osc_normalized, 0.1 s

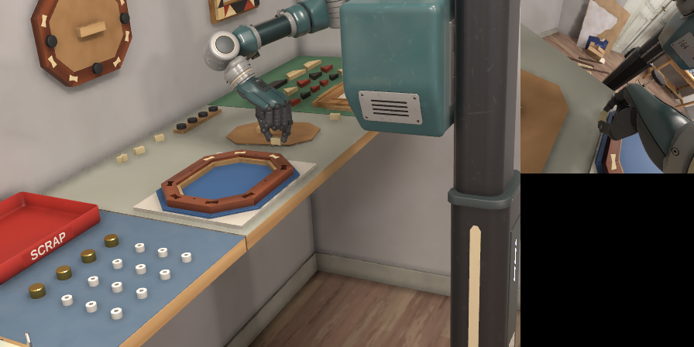R 396 -134 52, -3 0 -100, -100 0 3, 10, tips 15 29 124, 16 64 126, 7 44 68, -10 40 61, -21 40 55. Base. Camera -379 1159 577, 50 -78 -38, -86 -50 -9

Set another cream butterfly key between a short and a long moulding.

[-0.049, 0.073, 0.004, -0.002, 0.001, -0.191, 1.00, 0.000, 0.000, 0.000, 0.000, 0.000, 0.000, 0.000, 0.000, 0.000, 0.000, 0.000, 0.000, 0.000, 0.000, 0.000, 0.000, 0.000, 0.000]
